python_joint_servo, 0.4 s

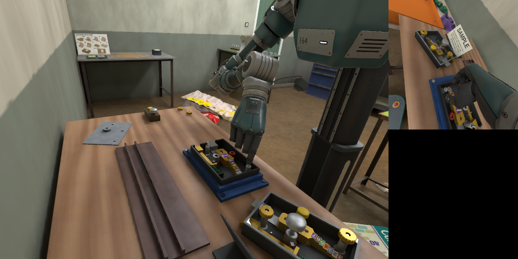R joints 31 23 -75 131 23 -79 27, 279 121 75, 0 0 -100, 47 88 0, 20, tips 15 23 124, 15 71 125, 6 44 74, -10 40 66, -21 39 59. Torso joints 813. Base. Camera 508 532 361, -17 -88 -45, -98 17 4
arm.servo_j([0.548, 0.398, -1.311, 2.293, 0.394, -1.386, 0.465])
arm.gripper.move(0.020)
arm.move_thumb(0.015, 0.023, 0.124)
arm.move_index(0.015, 0.071, 0.125)
arm.move_middle(0.006, 0.044, 0.074)
arm.move_ring(-0.010, 0.040, 0.066)
arm.move_little(-0.021, 0.039, 0.059)
torso.move(0.813)
base.move(0.000, 0.000, 0.000)

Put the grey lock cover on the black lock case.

arm.servo_j([0.526, 0.425, -1.223, 2.321, 0.294, -1.499, 0.656])
arm.gripper.move(0.024)
arm.move_thumb(0.015, 0.020, 0.124)
arm.move_index(0.015, 0.074, 0.125)
